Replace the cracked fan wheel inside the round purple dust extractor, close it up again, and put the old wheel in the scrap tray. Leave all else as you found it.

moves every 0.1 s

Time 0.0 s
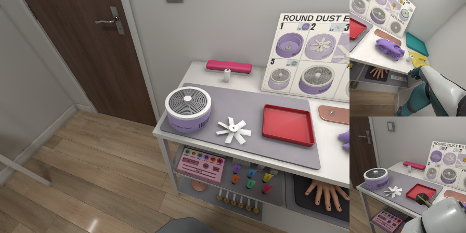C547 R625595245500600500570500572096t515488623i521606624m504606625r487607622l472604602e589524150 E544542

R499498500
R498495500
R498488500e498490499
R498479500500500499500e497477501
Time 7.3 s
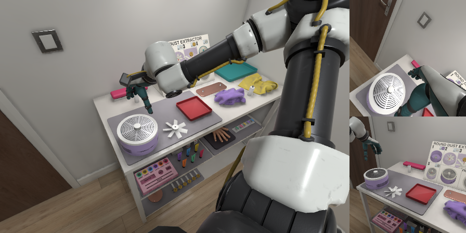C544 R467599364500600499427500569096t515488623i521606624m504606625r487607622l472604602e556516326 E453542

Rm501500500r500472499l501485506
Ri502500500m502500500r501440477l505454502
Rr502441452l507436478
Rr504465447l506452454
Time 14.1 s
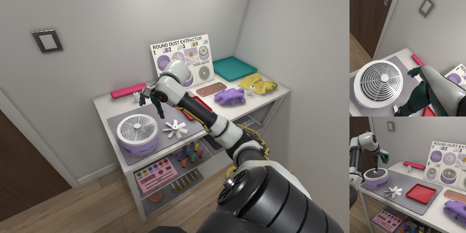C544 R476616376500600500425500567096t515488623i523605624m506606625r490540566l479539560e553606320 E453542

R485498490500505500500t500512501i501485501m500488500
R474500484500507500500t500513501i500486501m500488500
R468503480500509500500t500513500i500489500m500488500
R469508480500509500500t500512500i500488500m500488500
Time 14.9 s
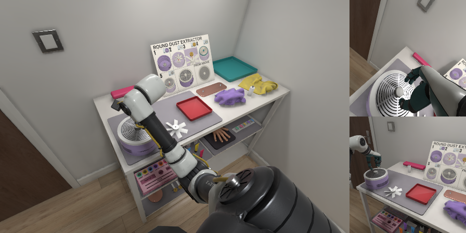C544 R462622367500600499440500580044t515518624i524576626m506577625r490540566l479539560e518626305 E453542

R499503499t500502500m500496500
Rt500503499i500496499m500498499r500500499l500500499
Rt501516497i499491498m500491498r500500497l500500498
Rt500505499i500497499m500497499r500500499l500500499
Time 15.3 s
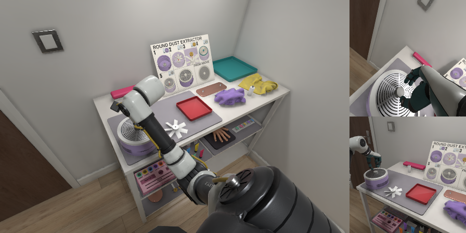C544 R461623367500600499440501580030t516526623i523569624m506571624r490540565l478539559e517626304 E453542

Rt500497501i500503501m501501501r500500501
Rl501500501
hold
Ri500501500m500501500
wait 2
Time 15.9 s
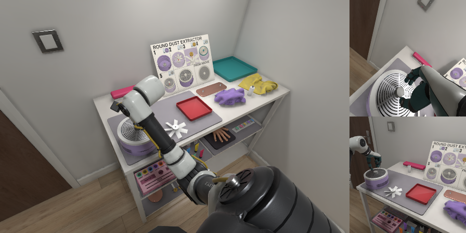C544 R461623367500600499440501580040t515519624i524574626m507574625r490540566l479539560e517626304 E453542

R500507498
R500515498
R500520498
R500517499
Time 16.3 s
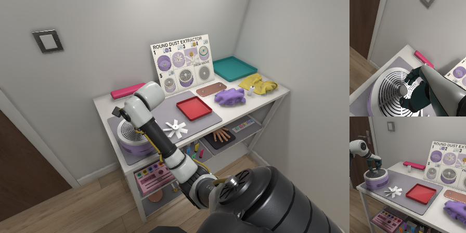C544 R461628366500600499440501580040t515519624i524574625m507574625r490540566l479539560e518628301 E453542

R500511499
R500506499t500507500i500494500m500494500
R499501498501499500500t500513500i500488500m500488500
R499499498501498500500i500488500m500488500
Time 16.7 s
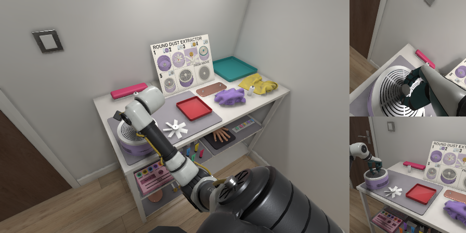C544 R461631367500600500439500579025t515527625i524567626m507567626r490540566l479539560e519629300 E453542

Rt500504499i500498499m500498499
R500498499500499500500t501512496i499496498m499496497r500500498l500500498
Rt502521492i498492496m499492495r500500497l500500497
Rt503525492i498489497m499490496
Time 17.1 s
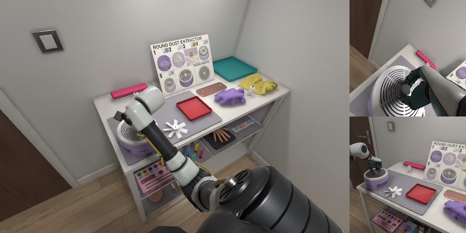C544 R461631366500600500438500579022t515529624i523566625m506565624r490540564l479539557e520629300 E453542

Rt502524492i499488497m500489497r500500497l501501497
Ri499488497r500500497
Rl501501498
R500497499m500490496r500500497l500500498
R500495499
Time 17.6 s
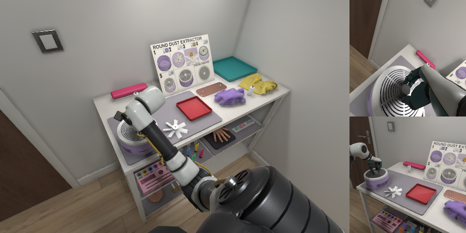C544 R461631367500600500438500579022t515528624i524565625m506565625r490540561l479540555e520629300 E453542

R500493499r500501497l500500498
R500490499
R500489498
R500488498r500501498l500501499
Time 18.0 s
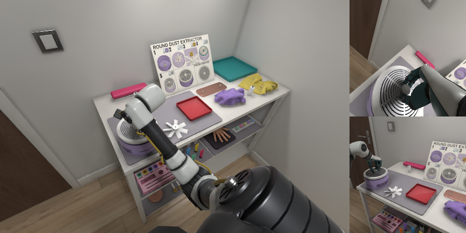C544 R461629367500600500438500579022t515529624i524565625m506565625r490541558l479540553e519628301 E453542

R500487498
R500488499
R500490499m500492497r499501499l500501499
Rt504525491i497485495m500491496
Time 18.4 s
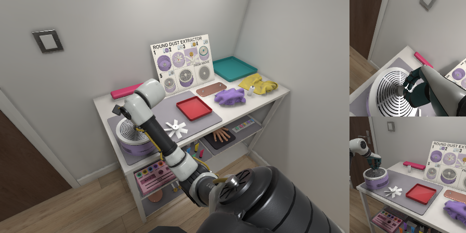C544 R461625367500600500438500579000t516546619i523557623m506557622r490542556l478541552e518627303 E453542

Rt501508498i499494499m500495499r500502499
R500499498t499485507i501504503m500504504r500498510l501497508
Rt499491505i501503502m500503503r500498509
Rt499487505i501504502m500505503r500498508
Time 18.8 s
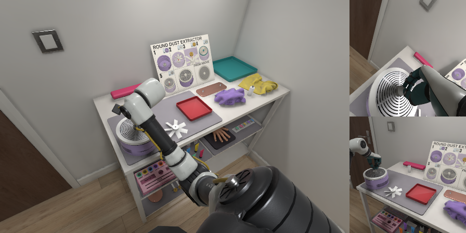C544 R461625367500600500438500579004t516540623i523559625m506558624r490540563l479539557e518627303 E453542

Rt499492502i501503501m500504501
Rt500482501i500514501m500515501r500500501
Rt500484500i500514500m500514500r500500501
Rm500511500
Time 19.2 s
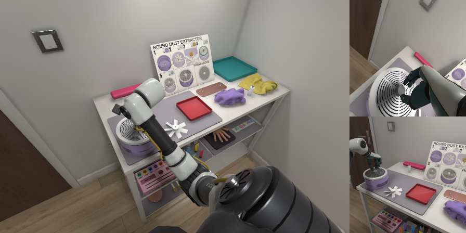C544 R461625367500600500438500579031t515524625i524570626m506570625r490540566l479539559e518627303 E453542

hold
hold
hold
hold
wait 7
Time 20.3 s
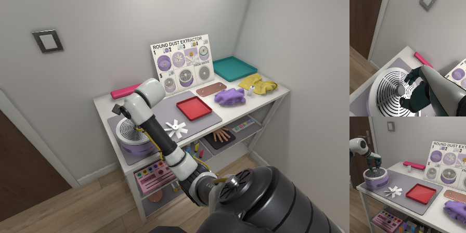C544 R461625367500600500438500579040t515519624i524574626m506574625r490540566l479539559e518627303 E453542

R499502498
R497507496
R497511496
R498511497
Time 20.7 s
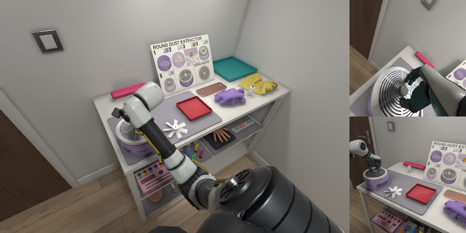C544 R461628366500600500438500579040t515519624i524574626m506574625r490540566l479539559e517628301 E453542

R500508498
R500505498t500503500i500497500m500497500
R500502499500499500500t500512500i500487500m500488500
R500500499500498500500t500512500m500488500
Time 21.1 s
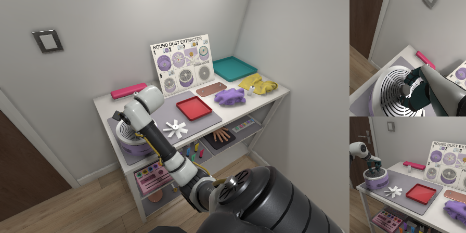C544 R460630366500600500438500578029t515525624i524569626m506568626r490540566l479539559e518629300 E453542

R500499498500497500500t500511500i500491500m500492500
R500500498t501506498i499497498m500498498r500500499
Rt502515495i499494497m500493496r500500497l500501498
Rt502524491i498489496m499489494l501500497
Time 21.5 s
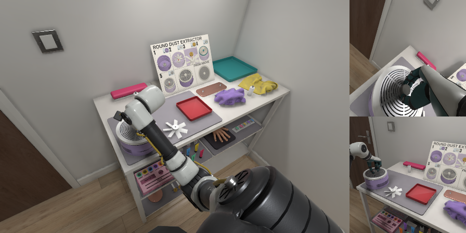C544 R460630366500600500436500577023t515528624i524566625m506566625r490540564l479539558e519629300 E453542

Rr500500497
Rt502524492i498488497m499487495r500500497l501501498
Rr500500497l501500498
R500498499r500500497l500500498
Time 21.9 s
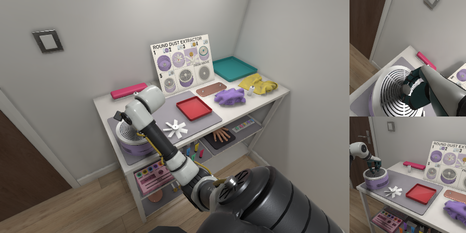C544 R460630366500600500436500577022t515529624i524565625m506565625r490540561l479539555e519629300 E453542

R500494499r500500497l500500498
R500489499
R500483499r500501498l500501498
R500482498
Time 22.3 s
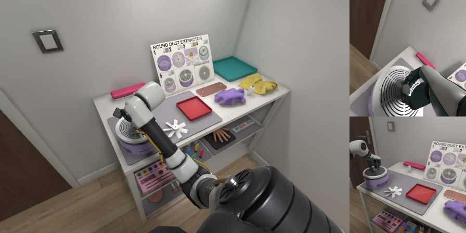C544 R461627366500600500436500577022t515529624i524565625m505565625r490540558l479540553e519628301 E453542

R500487498
Rr500501498l500501499
hold
hold
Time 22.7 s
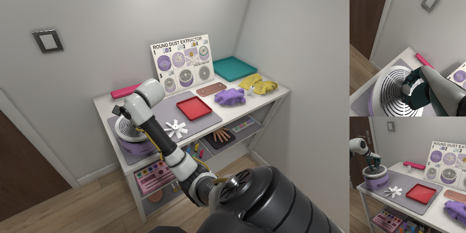C544 R461625366500600500436500577022t515529624i524565625m505565625r490541556l478541552e518627303 E453542

R495497507500501500500r499502499l500501499
R489495516
R480494529500501500500
R474493537500501500500
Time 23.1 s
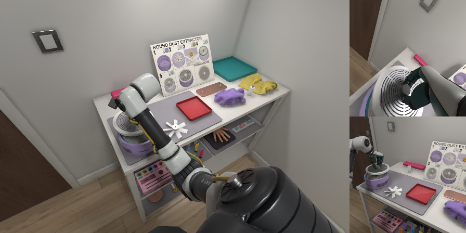C544 R455624374500600499437501578022t515529624i524565625m505565625r490543556l478542551e512625306 E453542

R471494543501502500500
R470494545501502500500
R470496546
R471497545501501500500
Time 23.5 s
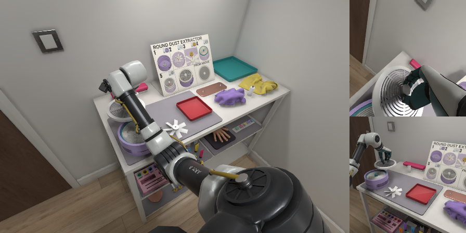C544 R444623392501600499438501579022t515529624i524565625m505565625r490543556l478542551e499614314 E453542

R473502541501502500500t501524491
R476507535
R484516523502502500500
R492525512
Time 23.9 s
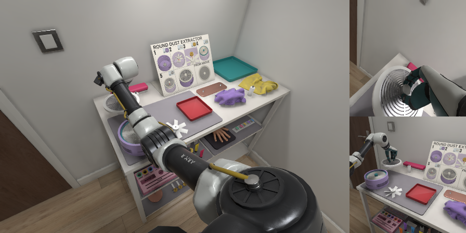C544 R436628404501600499440501580022t514529624i524565625m505565625r490543556l478542551e489602319 E453542

R497536503501502501500
R500543500
R500541498501502500500
R500534498
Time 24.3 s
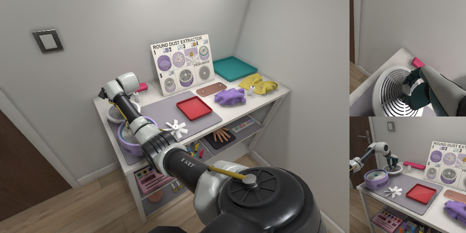C544 R436643405501600500442501581022t514529624i524565625m505565625r490543556l478542551e489605317 E453542

R500522498501501500500
R501513499t501518495i499491498m500491497
R500504499500499501500t500506498i500497499m500497499
R500500498500498500500t500499500i500501500m500501500
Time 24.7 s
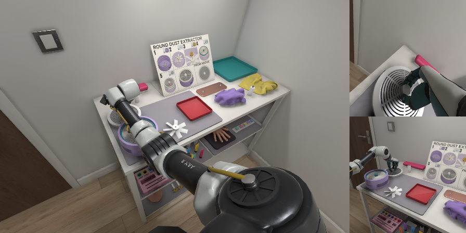C544 R436649405500600500442500581023t514528624i524565626m505566625r490543556l478542551e489607316 E453542

R500499498500498500500t500497500i500504500m500503500
Rt500496500i500505500m500505500
Rt500492500i500509500m500509500r500498504l500498504
Rt501493500i500510500m501507500r500499504l500499503
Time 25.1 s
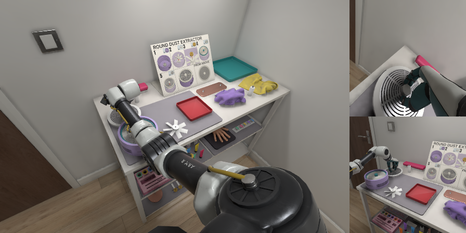C544 R436649405500600500441500580036t514522624i524571625m505573625r490542558l478541553e490606316 E453542

Ri500509500m501504500r500498507l501498506
Rt501499500i500506500m501500500l501500503
R501493499r500500504l500500503
R501483499r500500502l500500502
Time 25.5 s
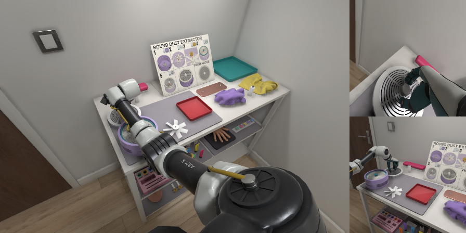C544 R436648405500600500441500580042t515519624i524578625m507575625r490541564l478540557e490606316 E453542

R503469496i500498500r500500502
R506456489i500496500
R514453478r500500502l501500501
R521458467
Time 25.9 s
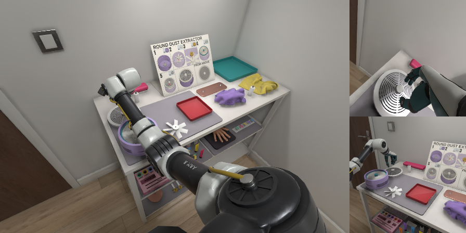C544 R440633400500600501441500580041t515520624i524575625m507574625r490541566l479540559e492608316 E453542

R527468459t500504500i500495500m500495500l501499501
R530476455i500495500l500499501
R532484452m500496500
R532490450t500505499i500498499m500498499r500500499
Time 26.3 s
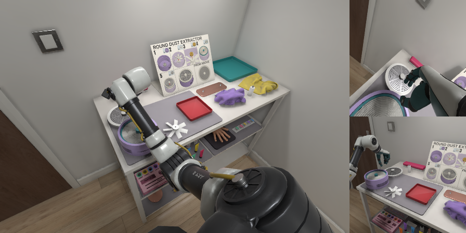C544 R451625383500600501441499580032t515523624i524570625m507570625r490541566l479539560e503619310 E453542

R531497452t500501500i500499500m499500500r500499500
R528502457t500507499i500496499m500496499r500500499l500500499
R521507468t501515497i499492499m500492498r500500497l501500497
R513508480t500498500i500501500m500501500r501500500l501500500
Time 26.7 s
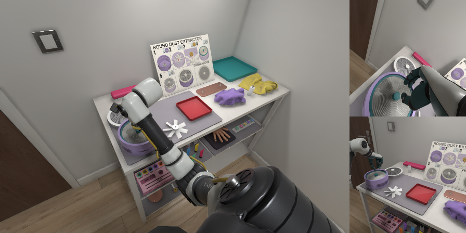C544 R460626369500600501441499580016t516533622i523565624m506564624r490540564l479539558e515627303 E453542

R506508489t499494501m500504501r500500501
R502505494t499490502
Rl500500501
hold
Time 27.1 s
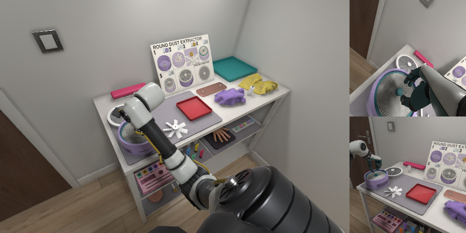C544 R462628367500600500440500580031t515524624i524570625m506570625r490540566l479539560e518628301 E453542

hold
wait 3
R500506498
R500514498
R500518498
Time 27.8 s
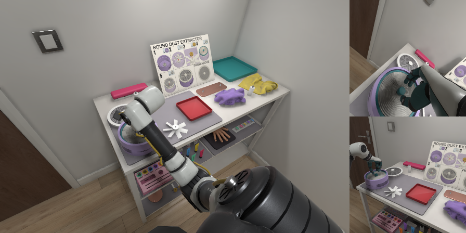C544 R462632366501600500440501580031t515524624i524570625m506570625r490540566l479539560e519629300 E453542

R500515499
R500510499
R500505498t500506500i500496500m500495500
R500501498500498500500t500512500i500490500m500488500
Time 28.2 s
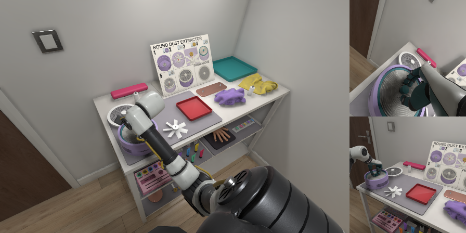C544 R462636366500600500440500580027t515526624i524568625m506567625r490540566l479539560e520630297 E453542

R500499498500497500500i500489500
R500498499t500502500i499500500m500499500
Rt501509497i499499499m500498498r500500498l500501498
Rt502517494i499496498m499495496r500500497l501500497
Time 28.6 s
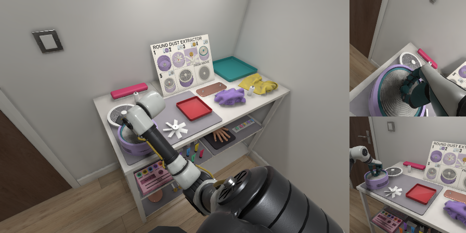C544 R462636366501600500438501579018t515532624i523565625m506563625r490540565l479539559e521630298 E453542

Rt502519493i499492497m499492496
Ri499491497m500491496r500500497l501500497
Rt501518494i498489497m500490496r500500497
Rl500500498
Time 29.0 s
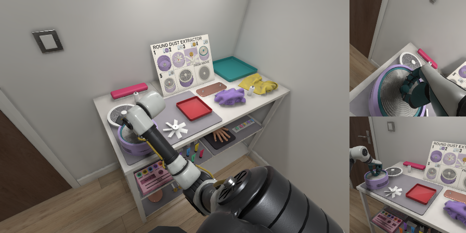C544 R462636366500600500438500579016t515533624i524564625m506563625r490540561l479539555e521630298 E453542

R500495499r500500497l500500498
R500489499t502519493i499489497m500490496l500500498
R500482499t502520493r500501497l500501498
R500477499l500501498
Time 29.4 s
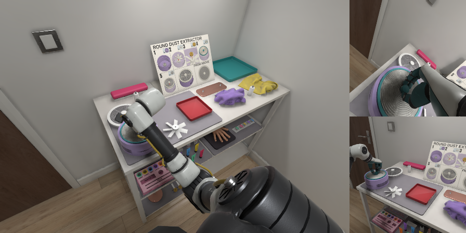C544 R462632366500600500438500579016t515533624i524564625m507563625r490540559l479540553e521629299 E453542

R500479499r500501498
R500487498
R500494498r500501499l500501499
hold
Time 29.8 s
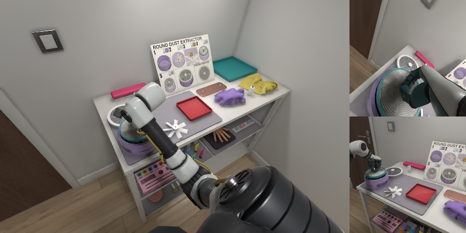C544 R462628366500600500438500579016t515533624i524564625m507563625r490541557l478541552e519628301 E453542

hold
R502498508500502500500r499501499l500501499
R506497519500504500500
R510496534501505500500
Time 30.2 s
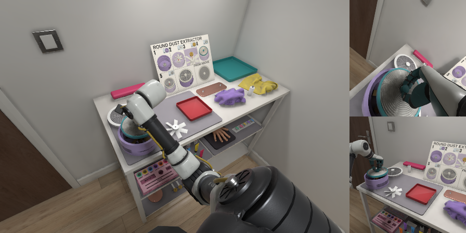C544 R463628371501600500441501581016t515533624i524564625m507563625r490542556l478542551e520627304 E453542

R513495544501506500500
R515495551500506500500
R516495552500506500500
R516496552501506500500
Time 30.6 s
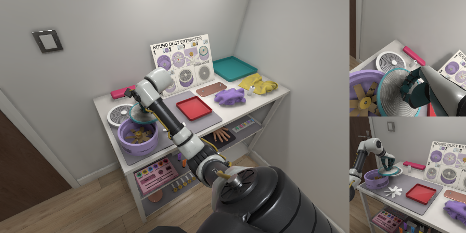C544 R469627391501600499447501585016t515533624i524564625m507563625r490542556l478542551e524619315 E453542

R516497553501507500500
R516499553501507500500
R516500552501506500500
R516503551501506500500
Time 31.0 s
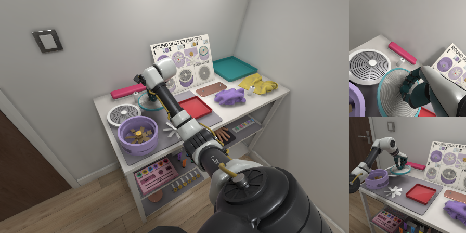C544 R475627412501600499455501589015t515533624i524564625m507563625r490542556l478542551e521609324 E453542

R515506549501507500500
R511512539501507500500
R507518527502506500500
R503528513502506500500
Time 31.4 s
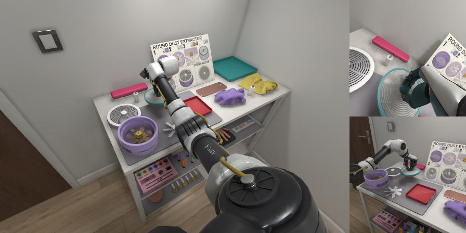C544 R479633426500600499463501593015t515533624i524564625m507563625r490542556l478542551e514600329 E453542

R501536503502506500500
R500538498501506499500
R499533497501506499500
R499522498501505500500
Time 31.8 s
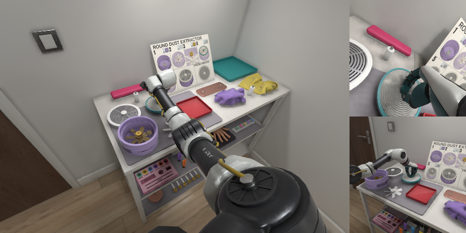C544 R480648427501600500471500596015t515533624i524564625m507563625r490542556l478542551e511603327 E453542

R499514497500504500500t501515495i498491497m499493497
R501505498500501500500t500505499i499497499m500497499
R500500498500498500500t500499500i500501500m500501500
Rt500497500i500504500m501503500
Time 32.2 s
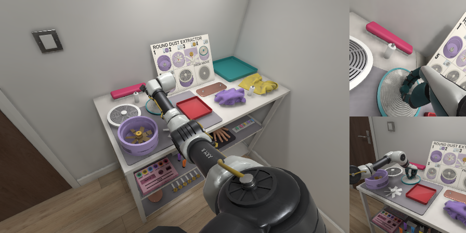C544 R479650427500600500471500596018t515531624i524565625m506564625r490542556l478542551e510603327 E453542

Rt500495500i500505500m500505500
Rt500493500i500506500m500507500r500500503l501498504
Rm500505500r500499504l500499503
Rt500495500m500502500r500498507l501498506
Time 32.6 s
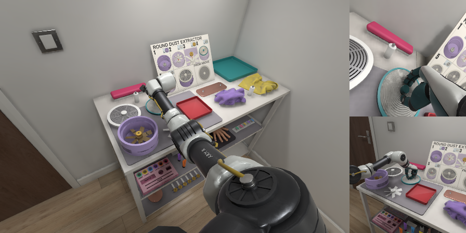C544 R479650427500600500471500596031t515525624i524571625m507570625r490542559l478541554e510603327 E453542

R500492498501502500500t500498500i500502500r500500504
R501481498501504500500r500500504l500499502
R499468493500507500500i499499500r500500502l500500502
R496459483500509500500t500501500r500500502
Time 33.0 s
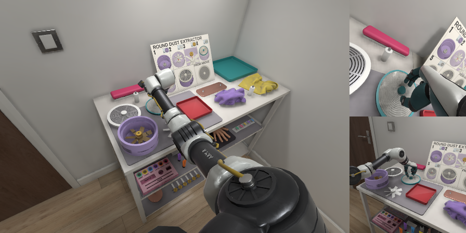C544 R479643426500600500477500597033t515523624i524571625m507570625r490541564l478539557e511604326 E453542

R491458469500510500500i500498500r500500502l501499502
R487464456500510500500l501500501
R484473447499510500500r500499501l501500501
R483481442499510500500
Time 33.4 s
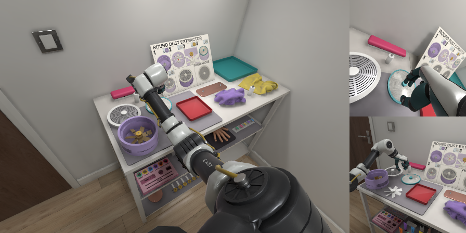C544 R474630409500600501491499600031t515524624i524570625m507570625r490541566l479539559e513612321 E453542

R482487440499510500500l500500501
R482491440499510500500
R482495440499510500500
R482498438499510499500
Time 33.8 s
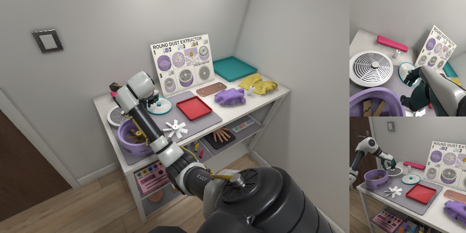C544 R468628387500600501504499600031t515524624i524570625m507570625r490540566l479539560e507621309 E453542

R483501441499510499500
R484505447499510500500
R488508459499509500500
R492509474499507500500
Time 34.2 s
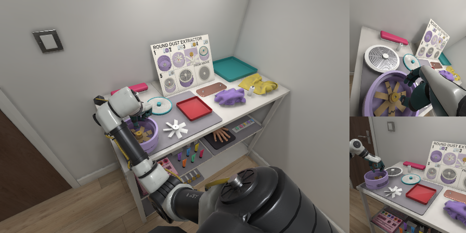C544 R462630369500600500517500599031t515524624i524570625m507570625r490540566l479539560e497627293 E453542

R496507486
R498504494
R499501496
R499499497500501500500
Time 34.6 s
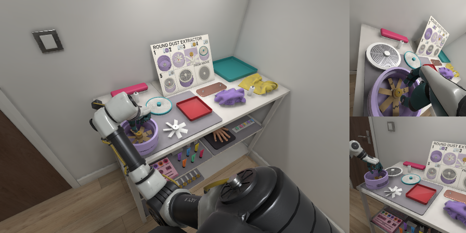C544 R462632367500600500519500598031t515524624i524570625m507570625r490540566l479539560e495628289 E453542

hold
hold
hold
hold
R500509499
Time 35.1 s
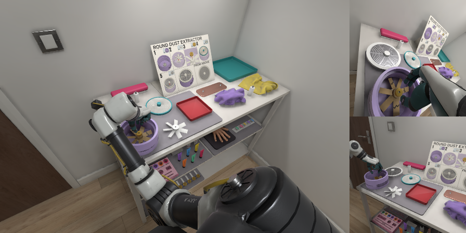C544 R461632366500600500520500598031t515524624i524570625m507570625r490540566l479539560e495628288 E453542

R499519499
R500525498
R500521498
R500514498
